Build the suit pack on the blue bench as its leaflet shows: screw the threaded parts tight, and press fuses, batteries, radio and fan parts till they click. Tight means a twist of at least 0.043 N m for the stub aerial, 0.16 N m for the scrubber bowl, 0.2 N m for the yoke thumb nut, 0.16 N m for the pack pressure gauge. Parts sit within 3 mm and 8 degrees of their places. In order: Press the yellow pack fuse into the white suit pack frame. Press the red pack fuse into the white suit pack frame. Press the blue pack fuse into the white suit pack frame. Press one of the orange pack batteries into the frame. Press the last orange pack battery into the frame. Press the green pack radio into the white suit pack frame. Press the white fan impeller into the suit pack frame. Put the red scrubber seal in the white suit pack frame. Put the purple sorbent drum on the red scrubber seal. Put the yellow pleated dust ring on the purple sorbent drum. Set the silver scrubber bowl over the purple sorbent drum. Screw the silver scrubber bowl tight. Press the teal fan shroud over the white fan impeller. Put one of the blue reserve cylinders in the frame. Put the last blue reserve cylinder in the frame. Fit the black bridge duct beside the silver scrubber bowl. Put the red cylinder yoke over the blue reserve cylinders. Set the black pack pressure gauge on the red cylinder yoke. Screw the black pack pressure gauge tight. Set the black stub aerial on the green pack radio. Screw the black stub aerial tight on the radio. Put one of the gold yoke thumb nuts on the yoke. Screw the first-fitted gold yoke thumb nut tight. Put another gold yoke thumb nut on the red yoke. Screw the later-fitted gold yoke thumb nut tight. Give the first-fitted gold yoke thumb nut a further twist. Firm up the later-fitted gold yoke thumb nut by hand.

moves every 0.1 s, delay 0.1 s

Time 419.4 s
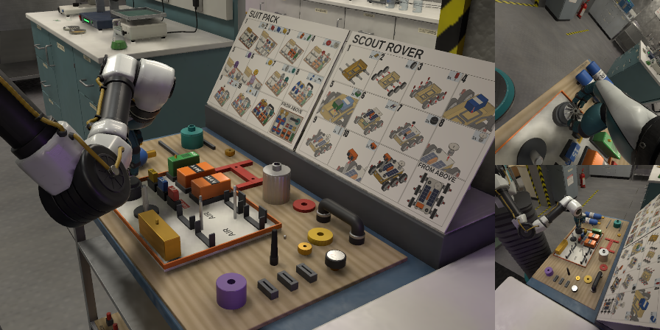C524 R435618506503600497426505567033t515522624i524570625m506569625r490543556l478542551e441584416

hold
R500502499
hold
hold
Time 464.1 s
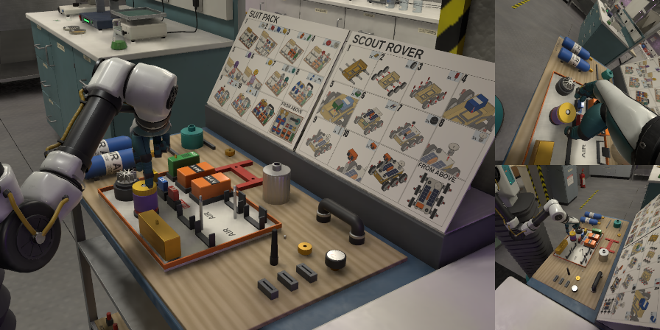C524 R451611486501600500471501596067t515506625i523588626m506588625r490540566l479539560e421594403

R547495514500511500500t500499500
R547494514501511500500t500499500
R545494513501510500500
R545494513500510500500
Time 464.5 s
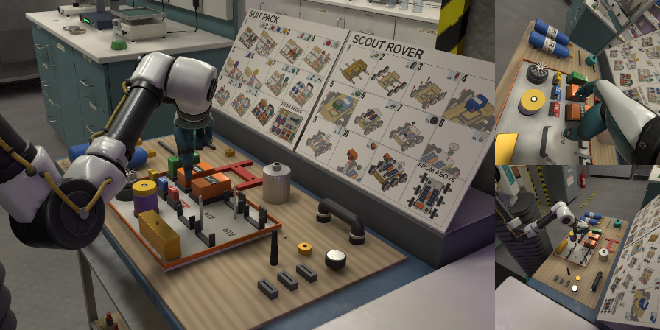C524 R472609492500600499487501599071t515504625i524589626m506590625r490540566l479539560e436588407

R546494513500511499500
R546494513501511499500
R546494513501511499500
R546494513500511499500
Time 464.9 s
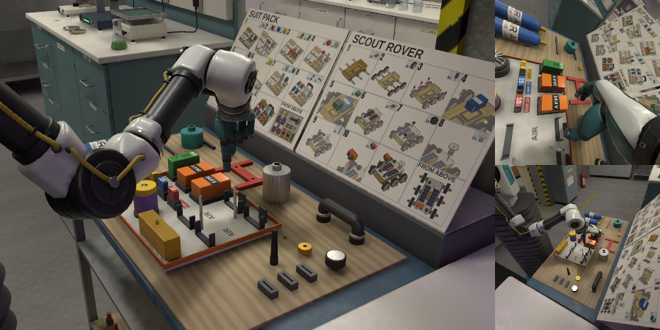C524 R495607498499600500504500600071t515504625i524589626m506590625r490540566l479539560e447578417

R544495512500510499500
R538499511500509499500
R529504508500507499500
R515505505501504499500
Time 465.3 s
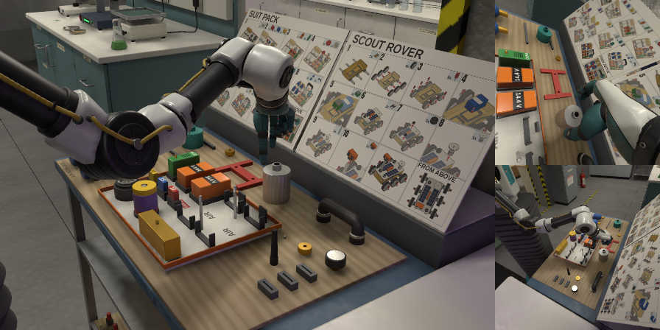C524 R511607503499600500517501599071t515504625i524589626m506590625r490540566l479539560e452570426

R504503501
R498501499
R497500499
R498499500
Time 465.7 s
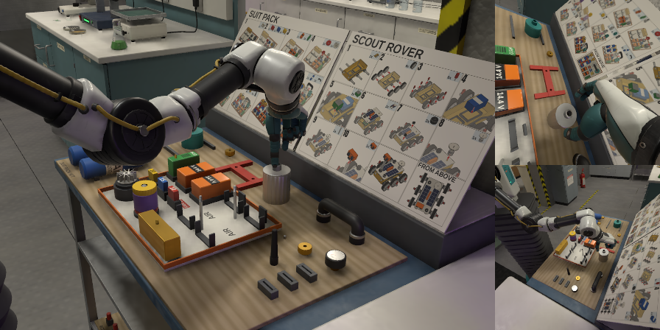C524 R516609504500600500521500598071t515504625i524589626m506590625r490540566l479539560e453568428

hold
hold
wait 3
R498497498
hold
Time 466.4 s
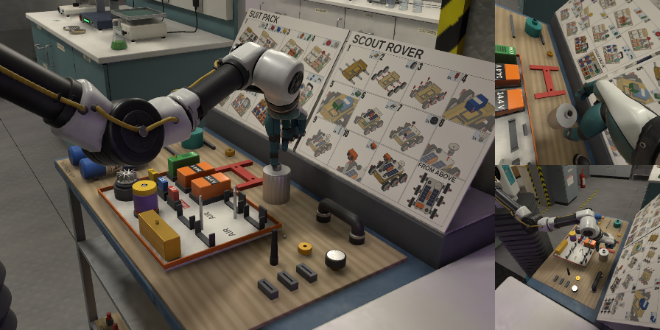C524 R516609505500600500520500598071t515504625i524589626m506590625r490540566l479539560e453568428

hold
hold
R498507499
R497515499
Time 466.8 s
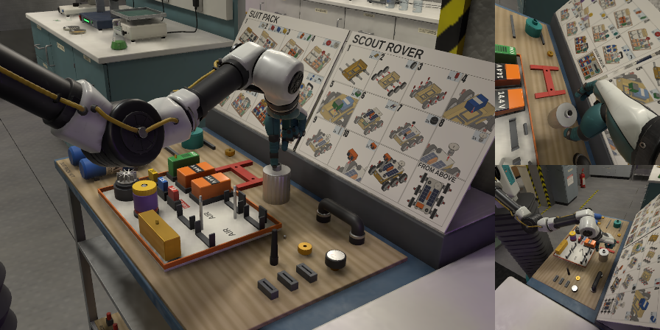C524 R515609504500600500521500598071t515504625i524589626m506590625r490540566l479539560e453568428

R497520499
R498519499
R498515500
R498509500
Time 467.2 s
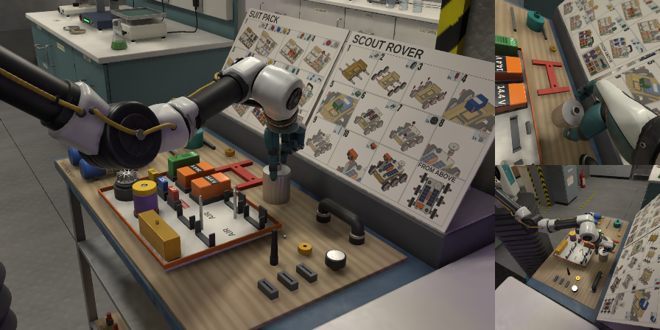C524 R515617504500600500521500598071t515504625i524589626m506590625r490540566l479539560e452569428

R499503500
hold
hold
R498498499
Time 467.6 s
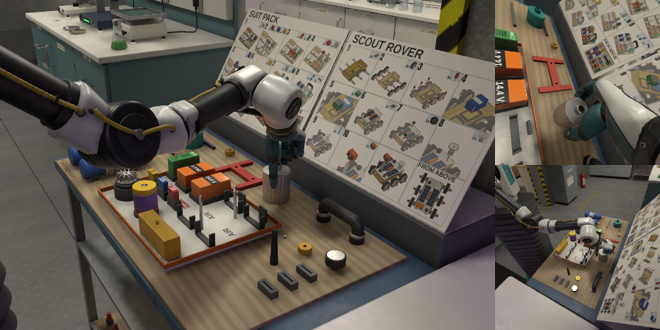C524 R515620504500600500521500598071t515504625i524589626m506590625r490540566l479539560e452569428

Rt500504500i500496500m500495500
hold
Rt500504500i500496500m500495500
Rt500504500i500496500m500495500
Rt500504500i500496500m500495500
Rt500504500i500496500m500495500
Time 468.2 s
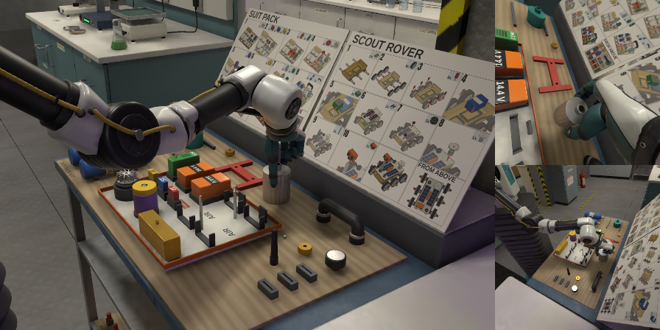C524 R515620504500600500521500598061t515508625i524585626m506584625r490540566l479539560e451569428

Rt500504500i500495500m500501500
Rt500499500i500495500
Rt500504500i500498500m500497500
Rt501514498i499494499m500491498r500501498l500501498
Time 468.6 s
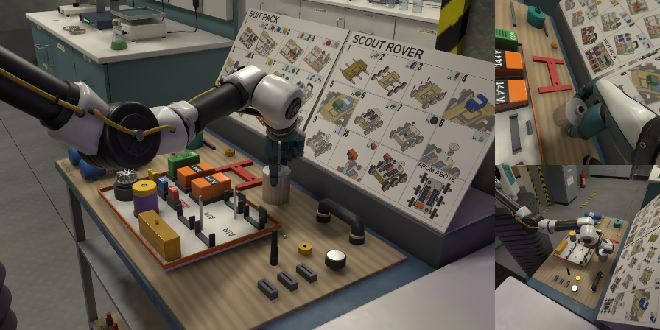C524 R515620504500600500521500598057t515510625i524580626m506583625r490540566l479539560e451569428

Rt502525496i499490498m500487497r500500497l500500497
Rt502527495i499488498m500488497l501500497
R498497500t502527495i499486498m500486497r500500497l501500497
R498494500r500500497
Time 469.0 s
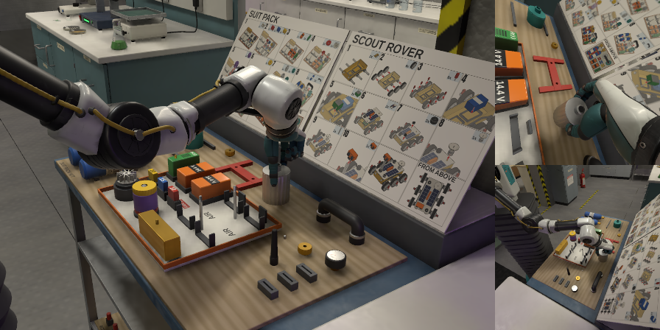C524 R515621504500600500521500598052t515513624i524580625m506580625r490540563l479539557e451569428

R498488500r500500497l500500498
R499476500t501527495i498486498r500500497l500500498
R499464500
R499458499r500501497l500501498
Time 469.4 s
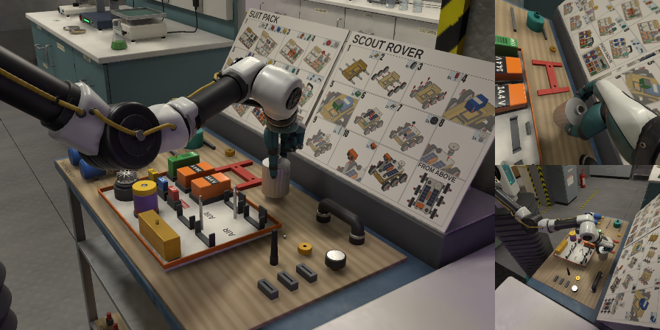C524 R515614504500600500520500598052t515512624i524580625m506579625r491540559l479539554e452569428

R499459499
R499474499
R498490500r499501499l500501499
hold
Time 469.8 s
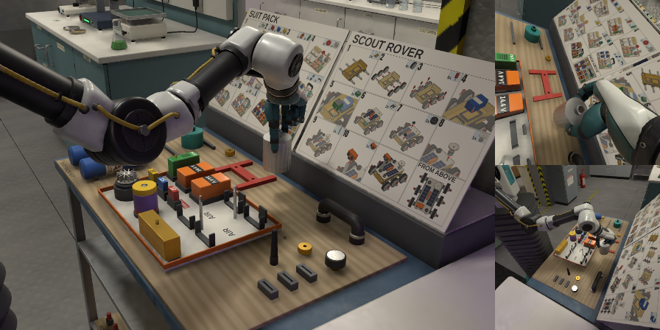C524 R515602504500600500521500598052t515512624i524580625m506579625r490541557l479541552e454567427

hold
Rr500501499l500501499 B500501499
B501507497
R498497499 B503519492
B506533486
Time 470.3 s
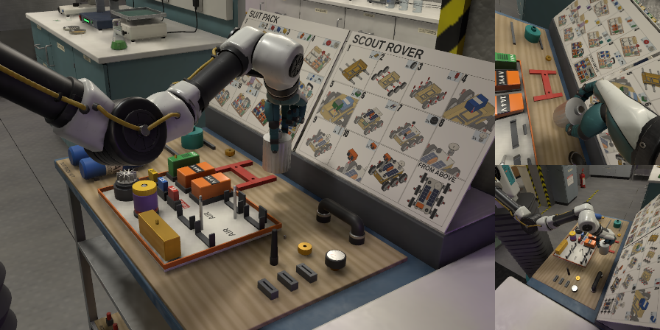C524 R515602504500600501521500598052t515512624i524580625m506579625r490542556l478542551e451567428

B508545480
R494496503499500499500 B509554476
B510559474
B511562473
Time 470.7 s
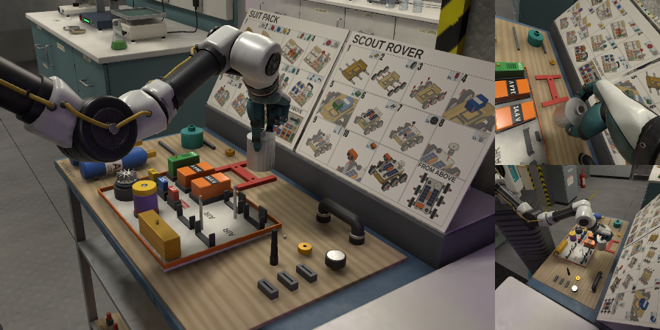C524 R503601507500600500527500596052t515512624i524580625m506579625r490542556l478542551e434567436

B511560474
B510555476
B508547479
B506536484
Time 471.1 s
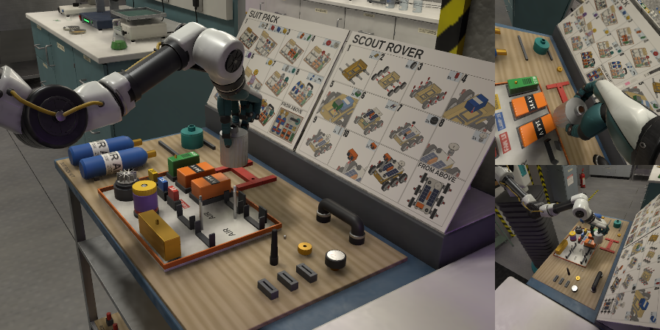C524 R490601512500600500534500594052t515512624i524580625m506579625r490542556l478542551e418567445

B504524490
B502510496
hold
hold
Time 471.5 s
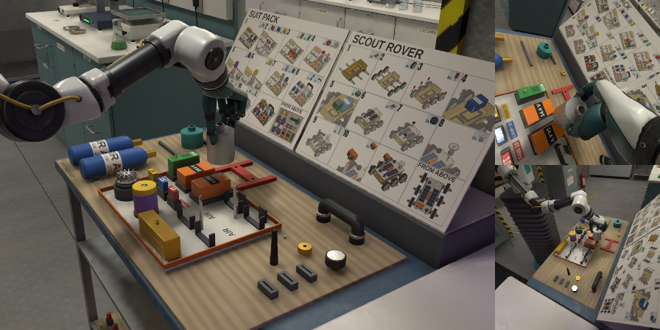C524 R485601513500600500537500593052t515512624i524580625m506579625r490542556l478542551e413567447

hold
hold
hold
hold
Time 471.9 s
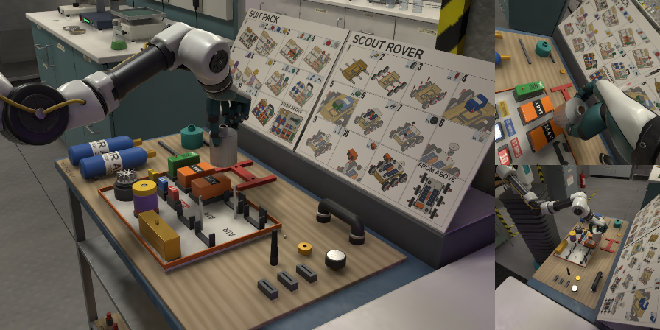C524 R487602512500600500537500593052t515512624i524580625m506579625r490542556l478542551e413567447

hold
hold
hold
R488489492500488500500
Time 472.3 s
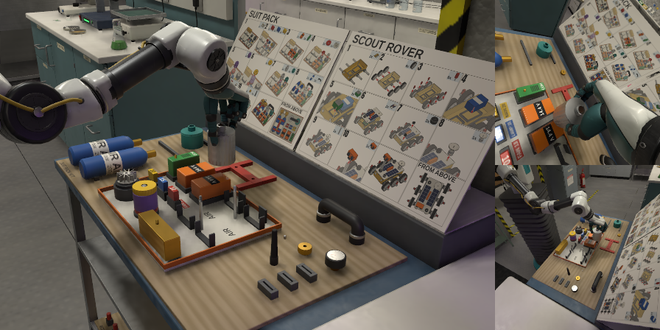C524 R486602513500600500537500593052t515512624i524580625m506579625r490542556l478542551e413567448

R477481485500477500500
R470483479500471500500
R467492477500470500500
R466497475500469501500
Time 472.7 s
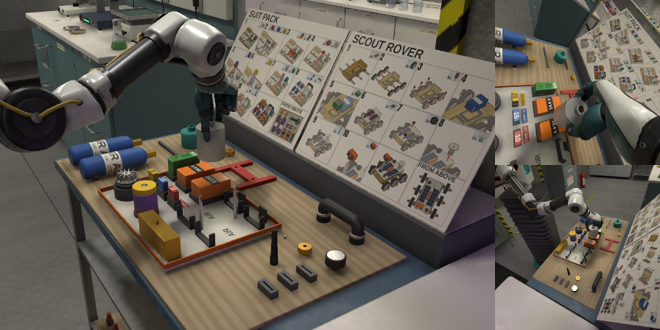C524 R479597508501600500511500599052t515512624i524580625m506579625r490542556l478542551e415568440

R466498476500469501500
R466498476500469501500
R466498476500469501500
R466498476500469501500
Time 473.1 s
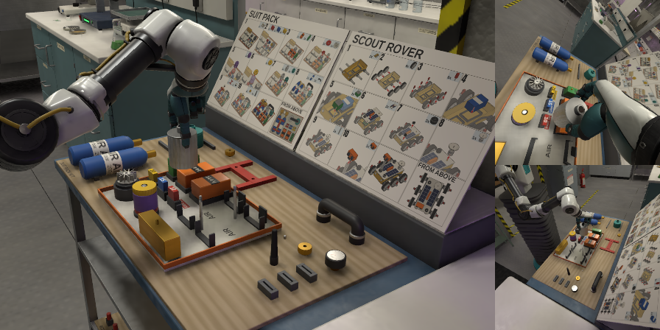C524 R464597496501600500461500592052t515512624i524580625m506579625r490542556l478542551e416569426

R466499476499469501500
R469504478499471501500
R474508482500474501500
R484507489500484501500
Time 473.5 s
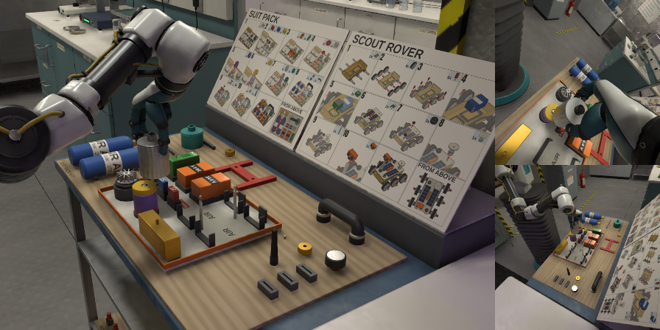C524 R451598487501600500426501567052t515513624i524580625m506579625r490542556l478542551e415570420

R493504496
hold
hold
hold
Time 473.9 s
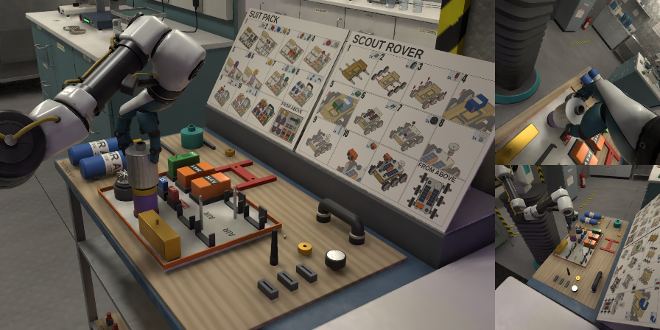C524 R448600485500600500420500560052t515512624i524580625m506579625r490542556l478542551e414571420

hold
hold
R499499500
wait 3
R498501500501500499500
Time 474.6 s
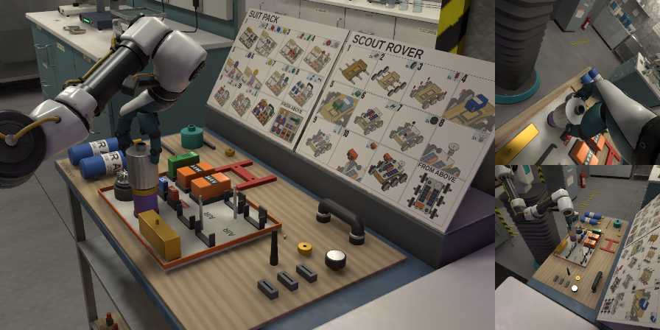C524 R448601485500600500420500560052t515512624i524580625m506579625r490542556l478542551e414571420

R497505500
R498508500
R498511500501500500500
R499515500
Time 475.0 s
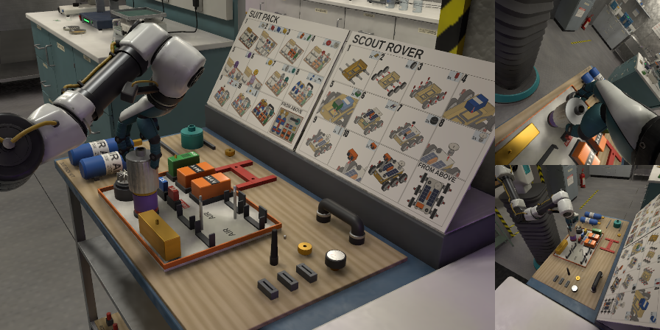C524 R448605485500600501420500560052t515512624i524580625m506579625r490542556l478542551e413572420

R499518500
R498518500
R498518500
R498516499
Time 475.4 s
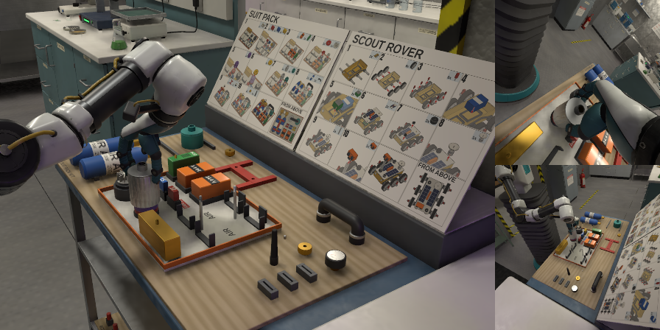C524 R448613485500600502420499560052t515512624i524580625m506579625r490542556l478542551e410575421

R498511500
R499505500
hold
hold
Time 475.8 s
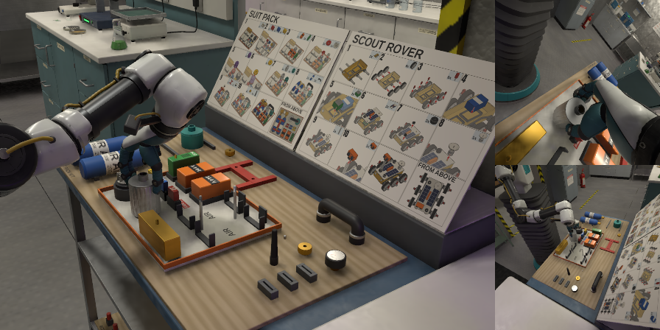C524 R448617485500600502420499560052t515513624i524580625m506579625r490542556l478542551e409576422

R499499500500520499500
R499499500500541500500t502525496i499487499m500488498r500501500
R499499499500549500500t501524496i499488499
R499499499500550500500t501523496m500489498
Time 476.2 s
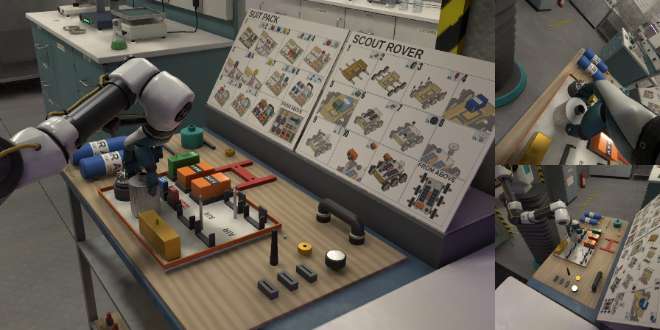C524 R448617485501600500456500590052t515513624i524580626m506580625r490543556l478542551e407576407

R499499500500551500500
R498499500500551500500t502522496
R498499500500550499500
R499499500500550499500t502521497
